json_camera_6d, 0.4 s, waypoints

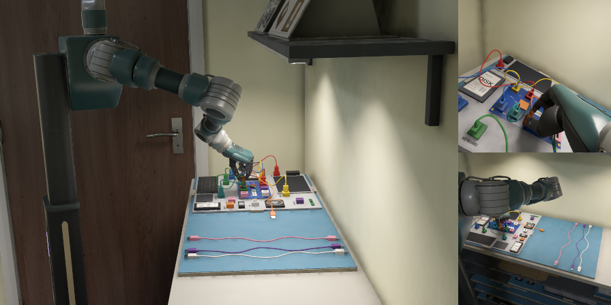R 48 83 1931, 7 89 44, 100 -8 1, 3, tips 15 34 124, 16 59 125, 7 45 62, -11 43 56, -22 41 51. Camera 593, -3 -97 -23
{"arm": {"position": [0.048, 0.083, 1.931], "rotation": [-0.048, -0.442, 0.896, 0.996, -0.083, 0.012], "gripper": 0.003, "thumb": [0.015, 0.034, 0.124], "index": [0.016, 0.059, 0.125], "middle": [0.007, 0.045, 0.062], "ring": [-0.011, 0.043, 0.056], "little": [-0.022, 0.041, 0.051]}}

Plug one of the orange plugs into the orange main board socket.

{"arm": {"position": [0.049, 0.085, 1.931], "rotation": [-0.048, -0.442, 0.896, 0.996, -0.083, 0.012], "gripper": 0.000, "thumb": [0.017, 0.050, 0.118], "index": [0.019, 0.043, 0.119], "middle": [0.007, 0.046, 0.062], "ring": [-0.011, 0.043, 0.056], "little": [-0.021, 0.041, 0.051]}}
